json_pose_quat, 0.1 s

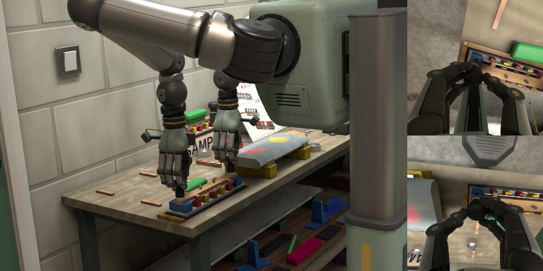R 391 -117 97, 1 1 -100, -17 99 1, 31, tips 0 -22 144, 23 16 145, 0 27 147, -23 13 144. L 391 115 96, -1 0 -100, 19 -98 0, 31, tips 0 22 144, 23 -15 144, 0 -27 147, -23 -15 145. Base. Camera -568 1221 585, 60 -76 -25, -79 -60 -6
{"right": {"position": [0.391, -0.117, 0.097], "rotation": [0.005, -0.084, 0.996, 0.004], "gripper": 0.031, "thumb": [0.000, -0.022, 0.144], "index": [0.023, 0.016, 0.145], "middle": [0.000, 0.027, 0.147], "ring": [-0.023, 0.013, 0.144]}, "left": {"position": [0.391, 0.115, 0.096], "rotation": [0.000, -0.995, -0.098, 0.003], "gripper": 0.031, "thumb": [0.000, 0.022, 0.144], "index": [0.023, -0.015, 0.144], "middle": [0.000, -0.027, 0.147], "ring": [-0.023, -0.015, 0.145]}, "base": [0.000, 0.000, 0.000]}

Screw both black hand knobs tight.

{"right": {"position": [0.388, -0.117, 0.096], "rotation": [0.001, 0.164, 0.986, 0.007], "gripper": 0.016, "thumb": [0.000, -0.008, 0.139], "index": [0.023, 0.013, 0.144], "middle": [0.000, 0.012, 0.143]}, "left": {"position": [0.389, 0.115, 0.096], "rotation": [-0.004, -0.989, 0.150, -0.001], "gripper": 0.016, "thumb": [0.000, 0.008, 0.139], "index": [0.023, -0.014, 0.144], "middle": [0.000, -0.011, 0.143], "ring": [-0.023, -0.013, 0.144]}}
